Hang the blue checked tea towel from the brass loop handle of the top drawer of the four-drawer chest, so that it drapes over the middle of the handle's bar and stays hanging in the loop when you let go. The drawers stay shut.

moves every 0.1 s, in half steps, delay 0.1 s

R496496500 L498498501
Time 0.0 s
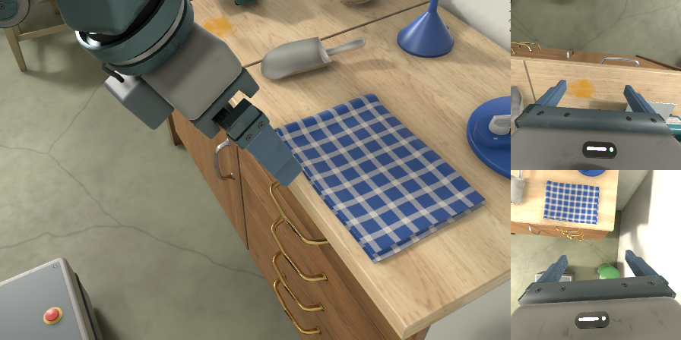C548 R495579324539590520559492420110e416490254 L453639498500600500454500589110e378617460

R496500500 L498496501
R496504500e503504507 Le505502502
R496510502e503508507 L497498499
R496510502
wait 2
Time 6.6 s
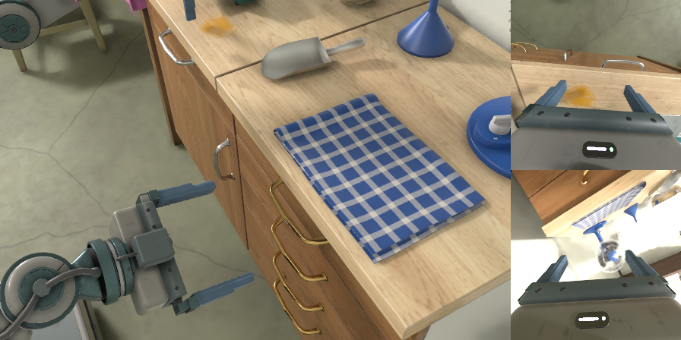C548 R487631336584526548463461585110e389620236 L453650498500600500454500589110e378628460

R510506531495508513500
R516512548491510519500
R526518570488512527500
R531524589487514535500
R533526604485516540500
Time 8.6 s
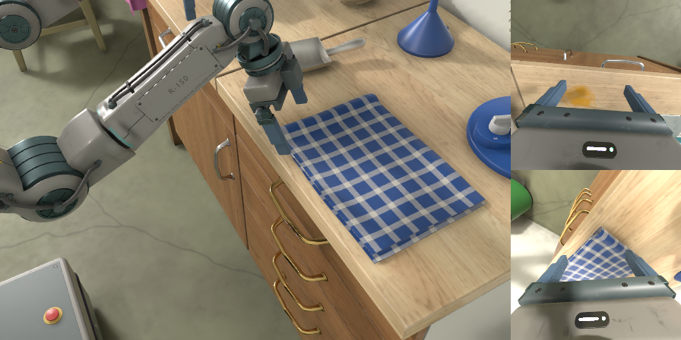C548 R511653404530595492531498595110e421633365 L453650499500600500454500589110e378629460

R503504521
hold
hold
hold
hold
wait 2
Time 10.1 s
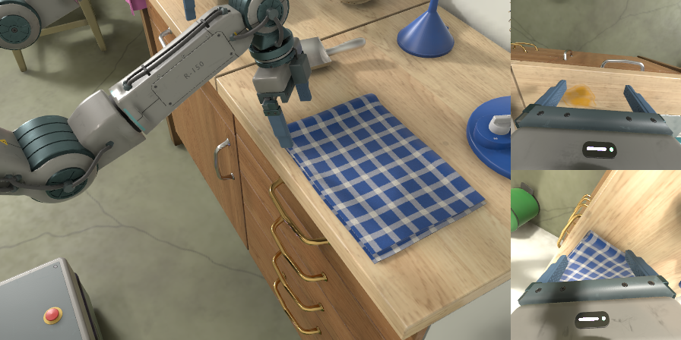C548 R512654407525596491532500595110e425629366 L453650499500600500454500589110e378629460

R523530483506498517500
R519532484504498514500
R509528491504498509485
R500520496
R496512500501498502466
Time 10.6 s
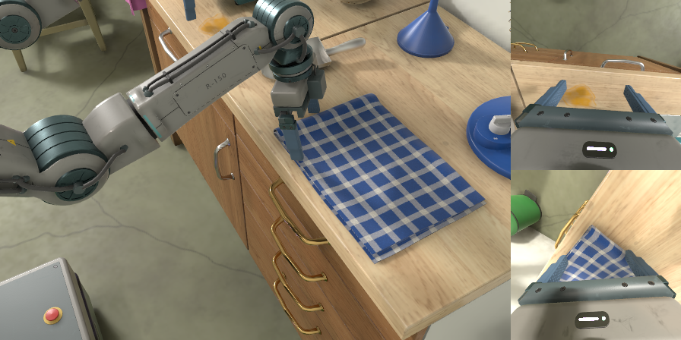C548 R516661404517598494531501595110e430626363 L453650499500600500454500589110e378629460

R494504501
R494502501500500500490
R492500502500500500490
R492500502500500500490
R492500502500500500490
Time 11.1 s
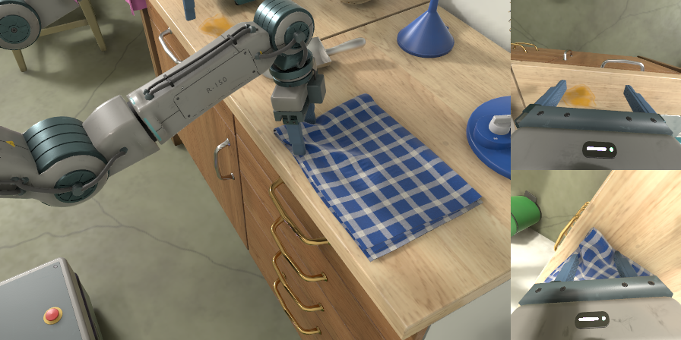C548 R515661405516599494530501595061e429627363 L453650499500600500454500589110e378629460

R492500502500500500490
R491500500500500500490
R491500500500500500490
R491500500500500500490
R492500502500500500490
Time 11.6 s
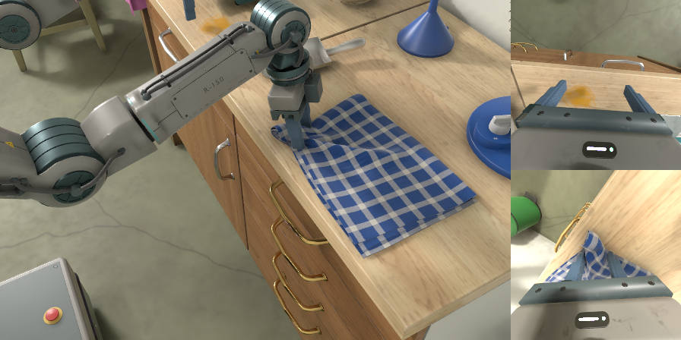C548 R514661405516598494530501595038e428627363 L453650499500600500454500589110e378629460

R494500501500500500490
R496500500500500500490
R496500497500500500490
R496502497500500500490
R496502497500500500491
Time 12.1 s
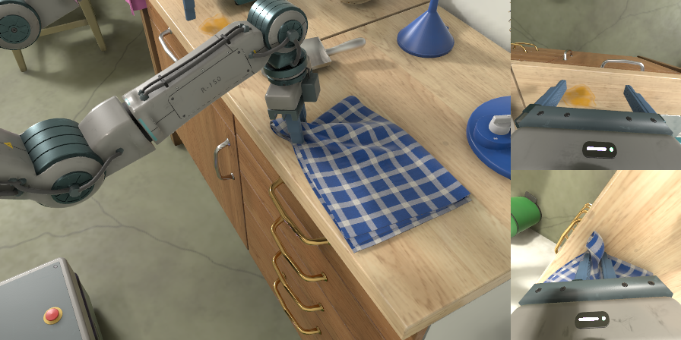C548 R513661406517598494530501595014e428628364 L453650499500600500454500589110e378629460

R497502499500500500493
R499502498500500500494
R499502498
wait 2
R499500498
R501498497
R505492496499500498500
R507484492498498492500
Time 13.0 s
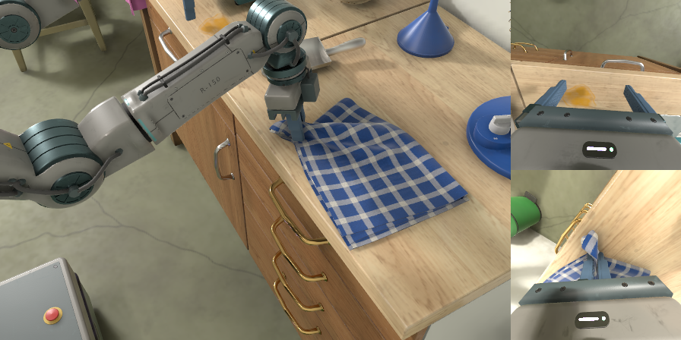C548 R513661406517598494530501595006e428628364 L453650499500600500454500589110e378629460

R502478490497492484500
R488476488495484476500
R471480489495476469500
R457484489495472465500
R449488491494470463500
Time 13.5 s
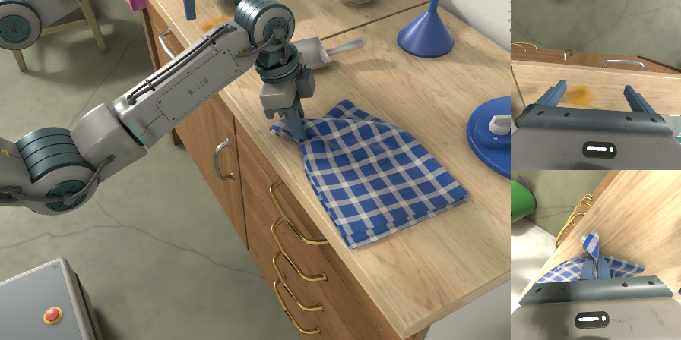C548 R512658404530595494522499598006e419636363 L453650499500600500454500589110e378629460

R448490489496470462500
R455494488499472461500
R465496486506476460500
R475500483512478459500
R481502482516480457500
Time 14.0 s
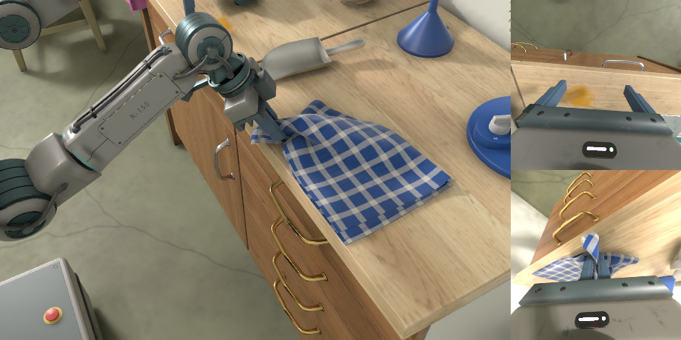C548 R503657402554584502502496600006e399649361 L453650499500600500454500589110e378629460

R484506481517480457500
R486506480517482457500
R486506480516482457500
R484506481513482457500
R484506481512482455500
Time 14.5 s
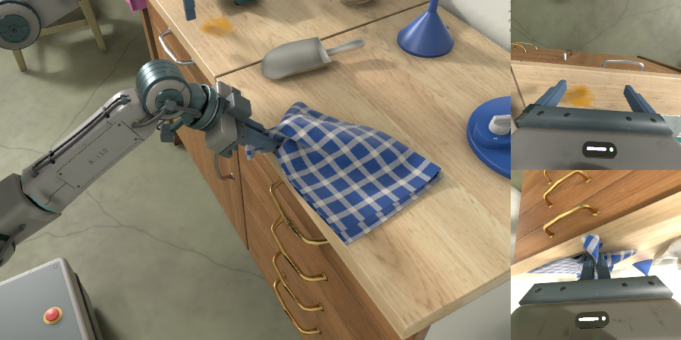C548 R500659399574565519487487598006e383658350 L453650499500600500454500589110e378629460

R484508479509482454500
R484508479509482454500
R485508476508482455500
R487512477508482455500
R490516478505482454500
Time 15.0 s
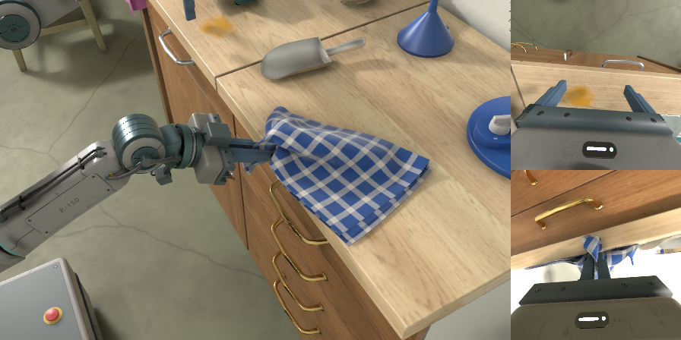C548 R498661395586539532470487595006e371664338 L453650499500600500454500589110e378629460

R495522480505484454500
R501524479505486454500
R505528478507488453500
R506530480508488455500
R502528486508488461500
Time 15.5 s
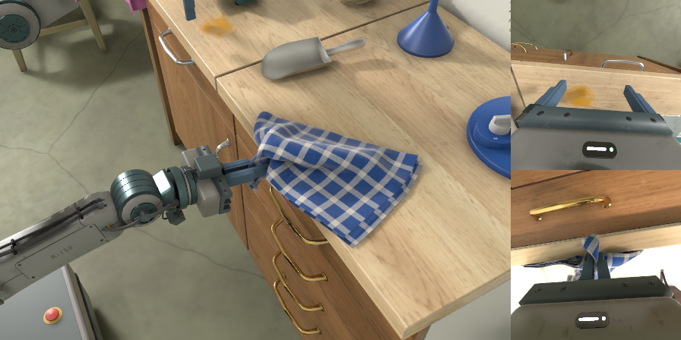C548 R498665391590510542458494591006e368666326 L453650499500600500454500589110e378629460

R503524488507494468500
R503518488507498472500
R504516485507502477500
R505514487506502480500
R502512490506500484500
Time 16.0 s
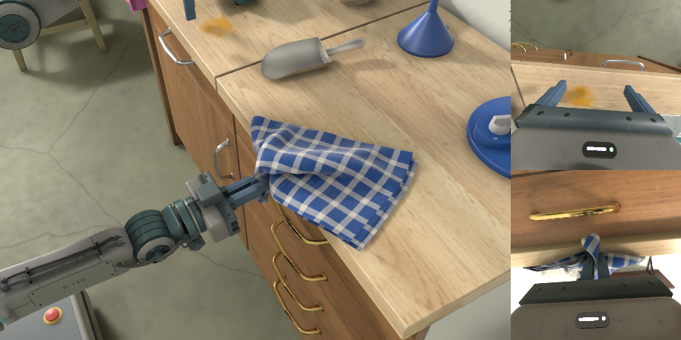C548 R499670388588489545454499589006e370666322 L453650499500600500454500589110e378629460

hold
hold
R499498498501500497500
hold
hold
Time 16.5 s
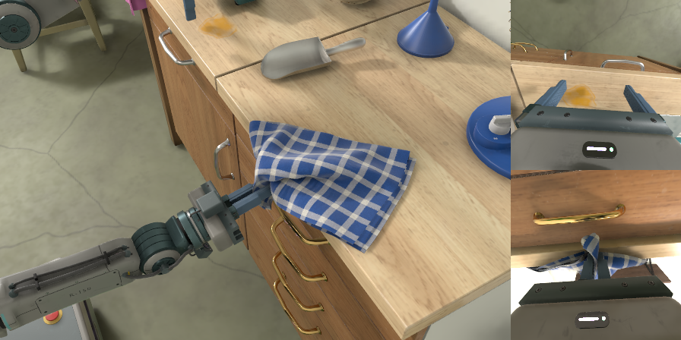C548 R499672387588483545454500589006e371666322 L453650499500600500454500589110e378629460

hold
R500498500504500494500
R502498499507500486500
R505500497512500474500
R509500496517500466500
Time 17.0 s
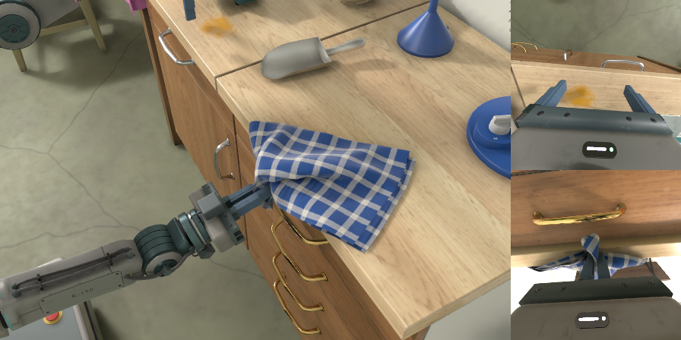C548 R500672387586476544454500589006e373666323 L453650499500600500454500589110e378629460

R511502495520500462500
R513504494520500462500
R518512496514500469500
R526520499510500480500
R535526504505500491500
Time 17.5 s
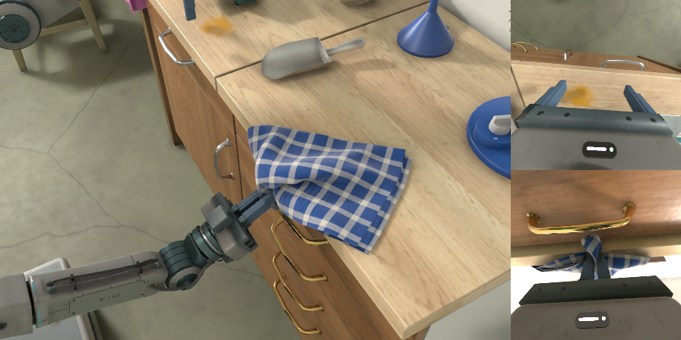C548 R503674387578453540454500589006e386663328 L453650499500600500454500589110e378629460

R543528507499500503500
R543526507493500514500
R540522506487500524500
R530518504486500526500
R521512501486500526500
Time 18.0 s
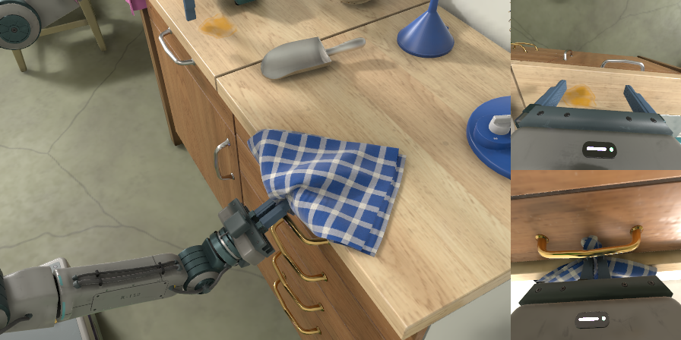C548 R510680388582460542454500589006e392661329 L453650499500600500454500589110e378629460

hold
R504502500494500511500
R503498501
hold
hold
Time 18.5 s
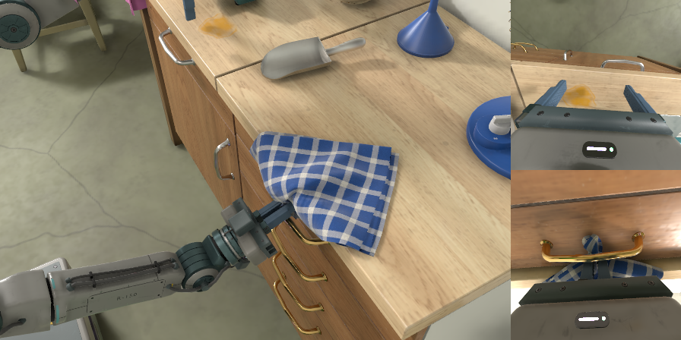C548 R512681388585469543454500589006e390662328 L453650499500600500454500589110e378629460

hold
R501496502499500503509
R500498500498500505533
R498498501497500508500
R497500499495500509540
R496500500495500509540
R492502497494500511540
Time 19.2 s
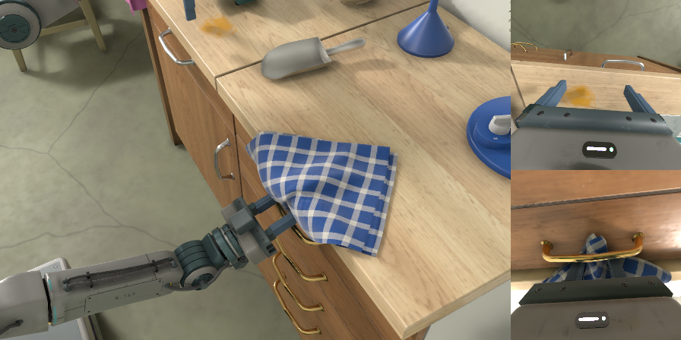C548 R512682388586473544454500589060e389662327 L453650499500600500454500589110e378629460

R491502495492500517528
R490504493490500522530
R488504492488500526500
R487506491487500524500
R488504492490500520500
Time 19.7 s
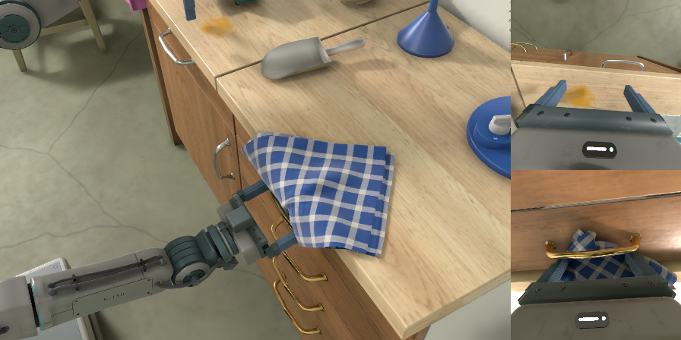C548 R510683387588488545454500589110e383664324 L453650499500600500454500589110e378629460

R490502493492500515500
R492500497494500511500
R491498495
R480500490498500505500
R467502482
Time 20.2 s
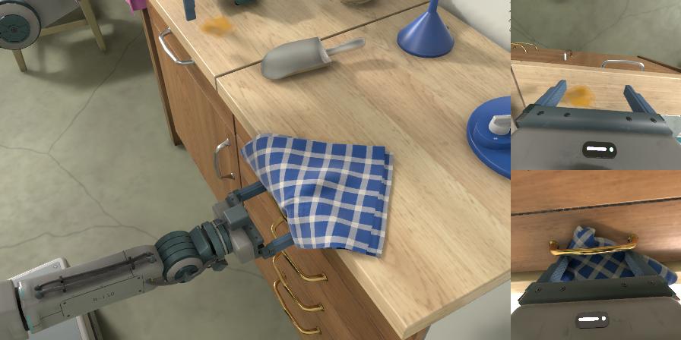C548 R508683386589497546454500589110e380665322 L453650499500600500454500589110e378629460

R459512477
R461522478
R473540484501500497500
R487552491
R507550501503500492500
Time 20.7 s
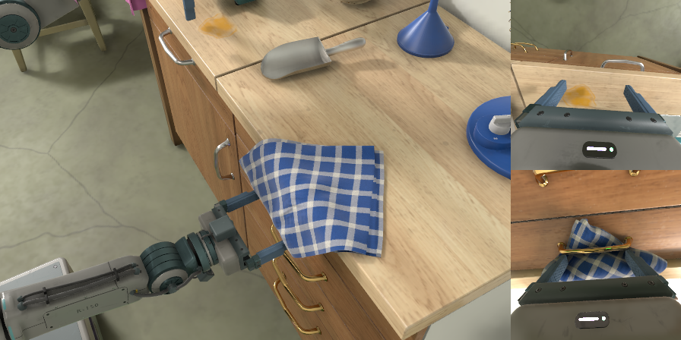C548 R502689382589497546454500589110e375665319 L453650499500600500454500589110e378629460

R522536510504500489500
R537518518506500489500
R545504521506500489500
R546496523505500491500
R540494519504500494500
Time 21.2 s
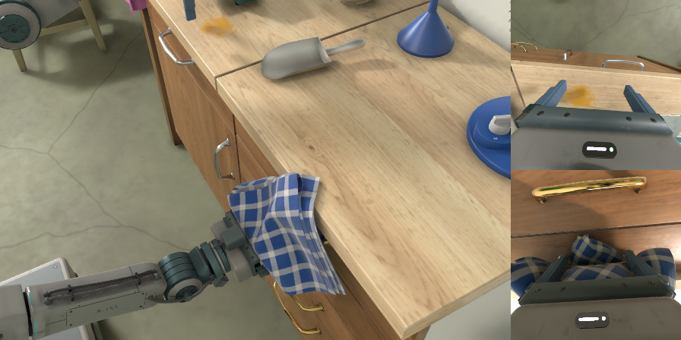C548 R509694385589490545454500589110e385664324 L453650499500600500454500589110e378629460

R526494514
hold
hold
hold
hold
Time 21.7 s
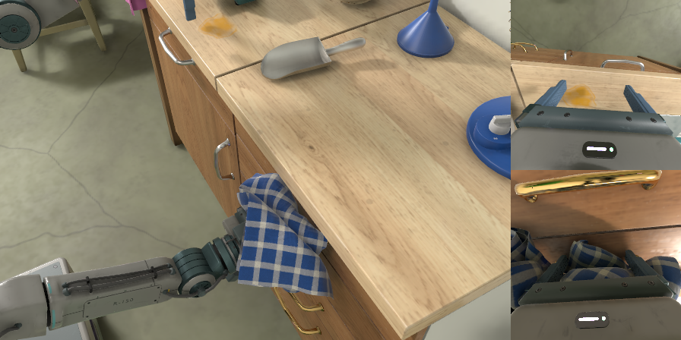C548 R512694387588488545454500589110e389662326 L453650499500600500454500589110e378629460

hold
hold
R498496501
hold
hold
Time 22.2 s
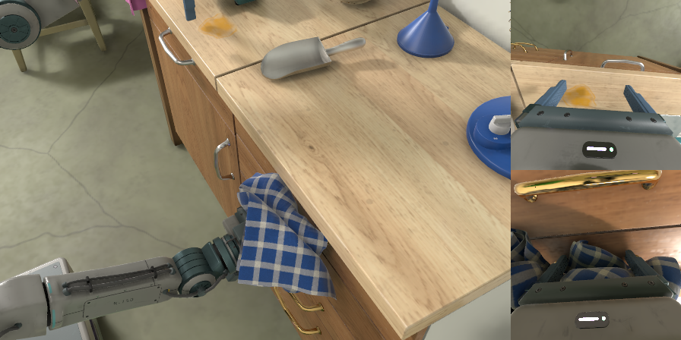C548 R512694387588488545454500589110e389662326 L453650499500600500454500589110e378629460

hold
hold
hold
hold
hold
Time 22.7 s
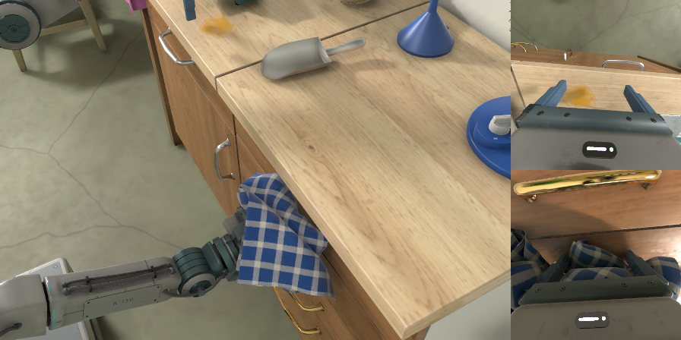C548 R512694387588488545454500589110e389662327 L453650499500600500454500589110e378629460

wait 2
R504502498501500497500
R507506497502500495495
R511514495503500492500
R515520493503500492490
R513516494502500495490
R508510494501500497490
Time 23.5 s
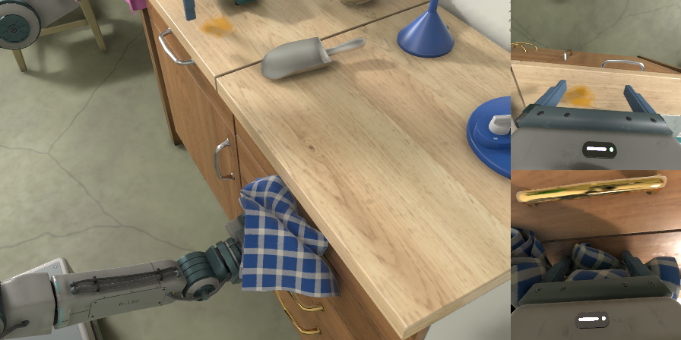C548 R514696386588484545455500589095e394661328 L453650499500600500454500589110e378629460

R504504494500500500490
R504502494500500500490
R504500494500500500490
R504500494500500500490
R504498494499500503490
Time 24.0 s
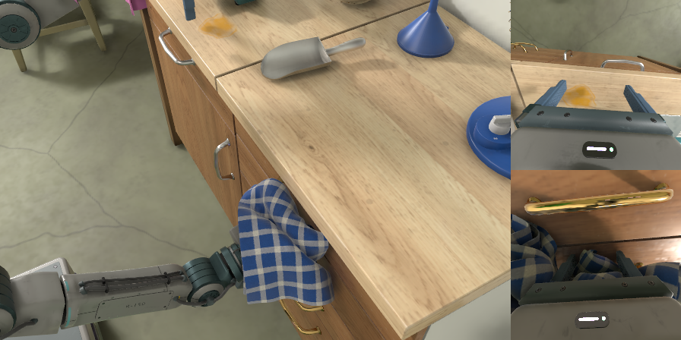C548 R515698385588483545454500589071e396660328 L453650499500600500454500589110e378629460

R504498494499500503490
R504498494499500503490
R503498496500500500490
R502498499500500500490
R500498500500500500490
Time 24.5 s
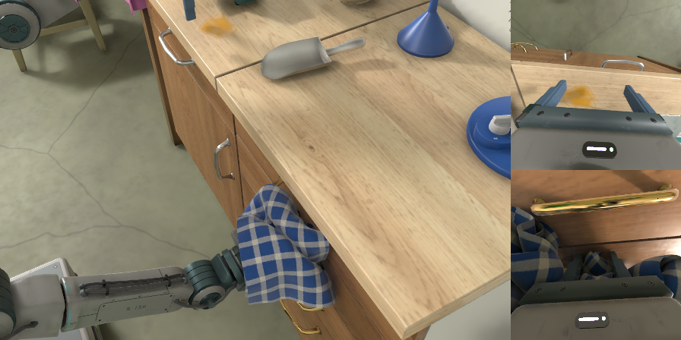C548 R516698384588484545454499589046e396660328 L453650498500600500454500589110e378629460

R501498502500500500490
R501498502500500500490
R501496502500500500490
R500496500500500500490
R501496502500500500490
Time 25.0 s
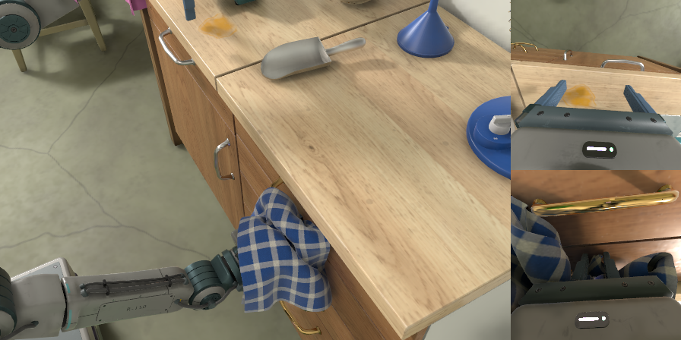C548 R516698384588484545454499589023e396660328 L453650499500600500454500589110e378629460

R501496502500500500490
R501496502500500500491
R501496502500500500493
hold
hold
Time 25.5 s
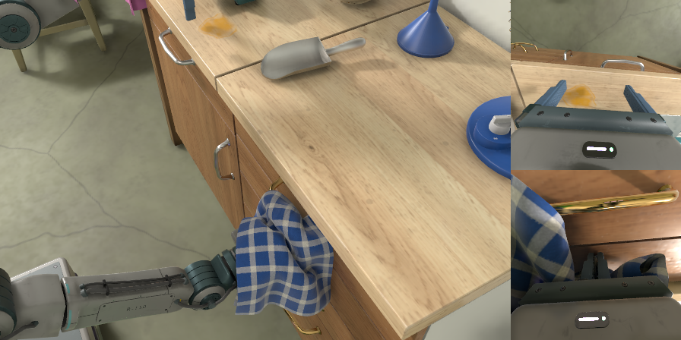C548 R516698384588484545454499589006e396660328 L453650499500600500454500589110e378629460

hold
hold
R501496502500500500490
hold
hold
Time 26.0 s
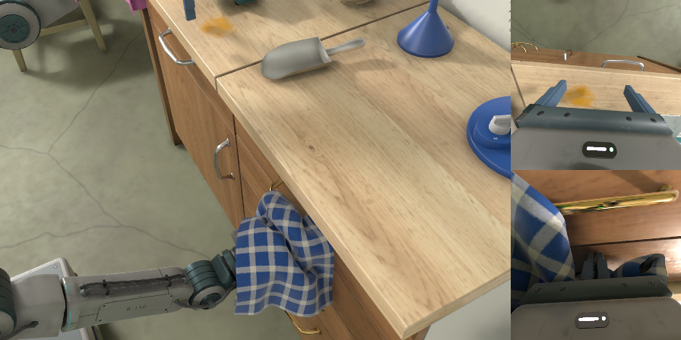C548 R516698384588484545454499589005e396660328 L453650499500600500454500589110e378629460

hold
R492506502497500504500
R483518501494500507500
R470536503492500515500
R460550499491500518500
R453560498491500519500
R448562493492500517500
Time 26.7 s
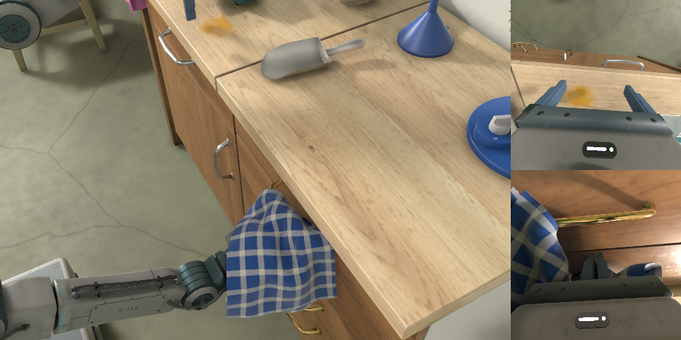C548 R511705385589494546454500589005e391662327 L453650499500600500454500589110e378629460

R443558487494500511500
R442552480496500506500
R450554479
R463556482
R477556489
